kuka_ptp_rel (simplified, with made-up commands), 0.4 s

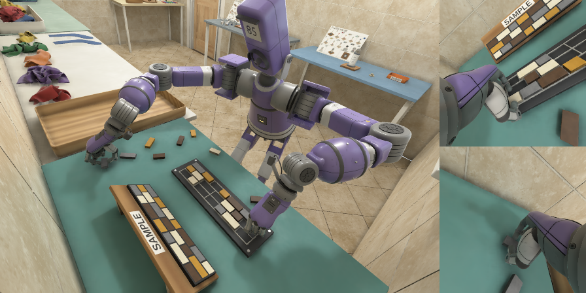R joints 126 46 -93 74 -122 73 -111, 688 -333 12, -1 0 -100, 82 -57 -1, 9, tips 18 30 107, 18 63 108, 7 45 63, -10 43 56. L joints 146 58 -114 103 82 -55 35, 576 235 27, -10 3 -99, -96 24 11, 16, tips 18 -25 107, 17 -68 107, 6 -44 74, -10 -40 66. Torso joints 295. Base. Camera 954 277 605, -67 -37 -64, -55 83 10

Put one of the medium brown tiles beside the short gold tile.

R: PTP_REL {A1 3.38, A2 0.82, A3 1.64, A4 9.78, A5 2.11, A6 6.50, A7 2.11}
R: GRIP(0.0)
L: PTP_REL {A1 2.57, A2 1.47, A3 0.47, A4 7.77, A5 -6.70, A6 -5.67, A7 16.68}
L: GRIP(16.3)
